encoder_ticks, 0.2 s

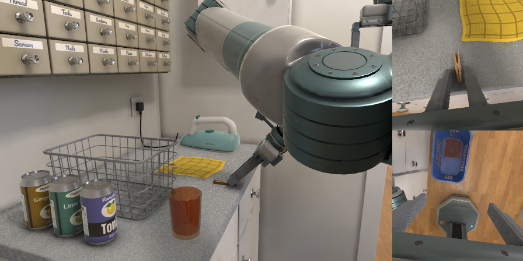R joints 122 0 -96 66 -58 97 -113, 596 91 1237, 0 0 -100, 0 -100 0, 128. L joints -61 143 31 117 79 -86 -18, 528 463 931, 0 69 -72, 100 0 0, 26. Torso joints 696. Camera -260 272 1254, 91 36 -21, 36 -93 -2
3440,2044,953,2801,1389,3156,760,128,1352,3672,2402,3374,2942,1067,1848,26,696

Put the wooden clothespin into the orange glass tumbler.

3440,2044,952,2800,1389,3156,760,128,1341,3674,2401,3369,2936,1073,1853,26,696
